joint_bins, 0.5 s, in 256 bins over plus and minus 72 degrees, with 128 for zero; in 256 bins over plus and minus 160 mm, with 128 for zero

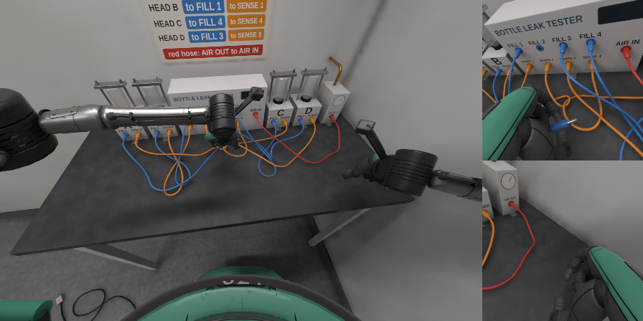R joints 68 91 -86 142 29 -78 132, 394 -325 949, 33 19 -93, 49 -87 0, 13, tips 17 27 107, 17 67 108, 6 43 75, -10 40 66, -21 39 59. L joints 89 32 -96 110 50 -85 127, 490 28 958, 7 -31 -95, -79 -60 14, 0, tips 16 -37 105, 18 -58 108, 7 -45 62, -10 -43 56, -22 -42 51. Torso joints 301. Base. Head 0 47. Camera 109 0 1350, 63 0 -78, 0 -100 0

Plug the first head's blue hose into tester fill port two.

128 128 128 128 128 128 128 36 128 128 128 128 128 128 128 128 128 128 128 128 128 128 128 126 130 137 115 143 109 165 0 128 128 128 128 128 128 128 128 128 128 128 128 128 128 128 128 128 128 128 128 128
